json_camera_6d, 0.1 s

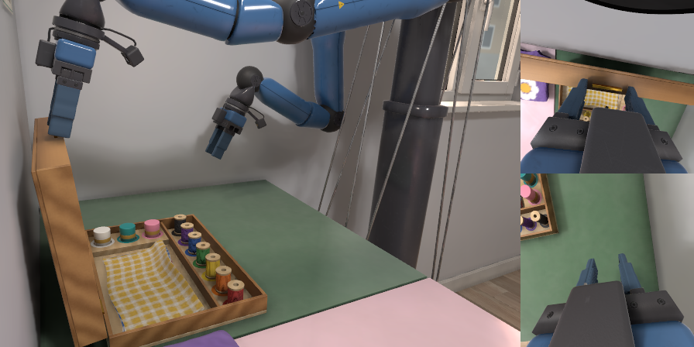R -129 -61 1105, -45 89 4, -47 -27 84, 38. L -307 -76 601, -28 95 15, -47 -27 84, 66. Base. Camera 410, 5 -96 -29
{"right": {"position": [-0.129, -0.061, 1.105], "rotation": [-0.762, -0.355, -0.541, -0.468, -0.274, 0.840], "gripper": 0.038}, "left": {"position": [-0.307, -0.076, 0.601], "rotation": [-0.838, -0.163, -0.520, -0.468, -0.275, 0.840], "gripper": 0.066}, "base": [0.000, 0.000, 0.000]}

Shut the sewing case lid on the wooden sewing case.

{"right": {"position": [-0.129, -0.061, 1.105], "rotation": [-0.762, -0.355, -0.541, -0.468, -0.274, 0.840], "gripper": 0.038}, "left": {"position": [-0.308, -0.074, 0.601], "rotation": [-0.838, -0.163, -0.520, -0.468, -0.275, 0.840], "gripper": 0.066}, "base": [0.000, 0.000, 0.000]}
